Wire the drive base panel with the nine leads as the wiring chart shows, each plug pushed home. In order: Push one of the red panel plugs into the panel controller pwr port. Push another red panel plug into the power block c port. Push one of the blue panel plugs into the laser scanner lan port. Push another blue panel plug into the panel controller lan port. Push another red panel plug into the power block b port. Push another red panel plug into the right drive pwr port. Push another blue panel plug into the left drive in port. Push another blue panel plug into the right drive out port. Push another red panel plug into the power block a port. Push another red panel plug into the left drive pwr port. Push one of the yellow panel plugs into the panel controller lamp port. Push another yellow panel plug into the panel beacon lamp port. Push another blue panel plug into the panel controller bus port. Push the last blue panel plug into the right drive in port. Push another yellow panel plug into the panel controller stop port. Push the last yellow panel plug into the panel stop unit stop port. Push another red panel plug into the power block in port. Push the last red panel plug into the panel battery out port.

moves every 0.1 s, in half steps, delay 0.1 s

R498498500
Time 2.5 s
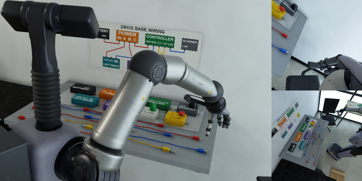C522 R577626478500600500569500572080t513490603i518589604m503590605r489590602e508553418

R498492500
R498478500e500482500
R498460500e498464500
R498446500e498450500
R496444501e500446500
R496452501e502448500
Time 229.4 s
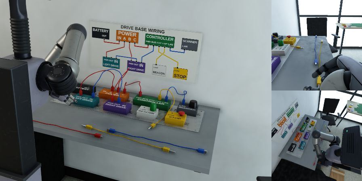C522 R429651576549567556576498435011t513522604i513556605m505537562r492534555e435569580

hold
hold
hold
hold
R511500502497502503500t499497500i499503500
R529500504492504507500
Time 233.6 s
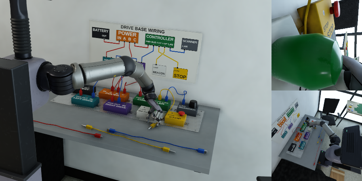C522 R530678579470586459585504447026t512513605i513566605m505537562r492534555e492596554

hold
Rt500507500i500496500
Rt500508500i500495500
R497498499i500495500
Rt500506500i500495500
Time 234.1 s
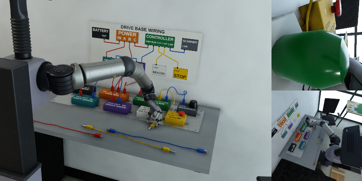C522 R530678579470586459585504447017t513519605i513562605m505537562r492534555e492596554

Rt500506500i500495500
Ri500495500
Rt500506500i500495500
Rt500506500i500495500
Rt500506500i500495500
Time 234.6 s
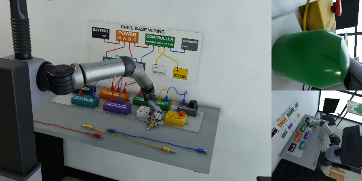C522 R530678579470586459585504447007t513526605i513556606m505537562r492534555e492596554

Rt500506500i500494500
Rt500505498i500495499
Rt501514494i502486495m500500498r500500498
Rt503523489i504478490m501500497
Rt503526488i504476489r500500497
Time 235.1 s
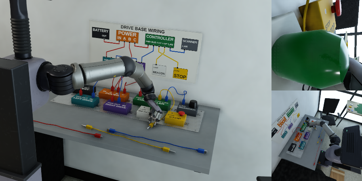C522 R530678579470586459585504447002t512530605i513553605m505537561r492534554e492596554

Rm500500497
Rm500500497r500500498
Ri503476489r500500498
Rm500500497r500500498
hold
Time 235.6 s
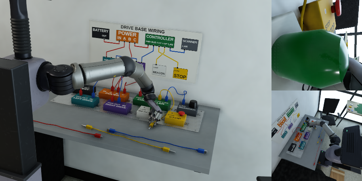C522 R530678579470586459585504447001t511531604i514552605m505537557r492534551e492596554

Rt506525489m500500498r500500498
Rm500500498r500500498
hold
hold
Rm500501499r500501499
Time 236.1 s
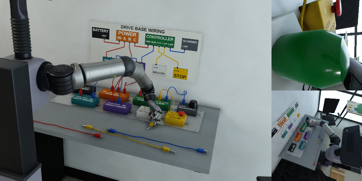C522 R530678579470586459585504447001t511531604i513552605m505537554r492534549e492596554

R497496499
hold
hold
Rt506525488r500501499
hold
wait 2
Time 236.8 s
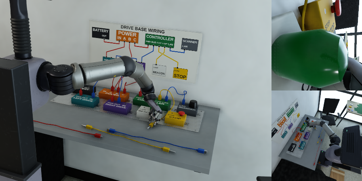C522 R530678579470586459585504447001t513531604i513552605m506538553r492536547e492596554

R496490501
R495480504t502524488
R492464507503502497500
R486452509508502493500
R480444516521504486500
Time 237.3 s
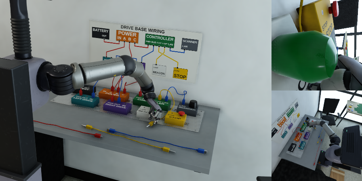C522 R529675580471587460585504447001t514531604i513552605m506538553r492536547e492592552

R473444520531504478500
R468450524540506471500
R464454525549506465500
R461458527554508462500t501524489
R460460529556508461500
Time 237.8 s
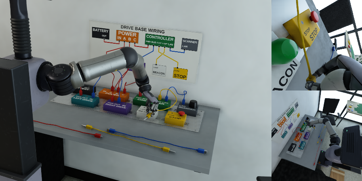C522 R525666585486598483584502445001t514531604i513552605m506538553r492536547e495580542

R458462530556508461500
R458464530556508461500
R458464530557508458500
R460464529557508456500e500484481
R462466531557508456500
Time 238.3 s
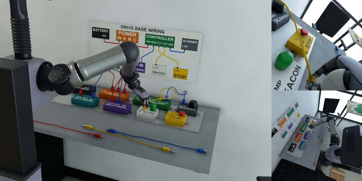C522 R519659591511598518581501442001t514531604i513552605m506538553r492536547e495574535

R465470534555508457500
R477476536555510457500
R488484538555510457500
R502492542553508458500
R514500544549508459500
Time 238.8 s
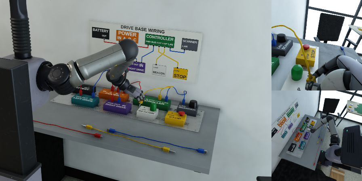C522 R515653599543574552577500437001t514531604i513552605m506538553r492536547e493574540

R519510542539506467500
R520516538529504475500
R515518531518502485500t501524489
R512514521
hold
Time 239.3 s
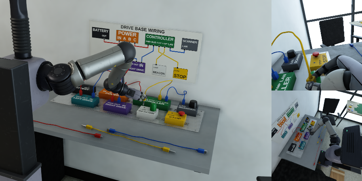C522 R519655608557551565575500434001t513531604i513552605m506538553r492536547e491580549

R502504506
hold
hold
R497498499
hold
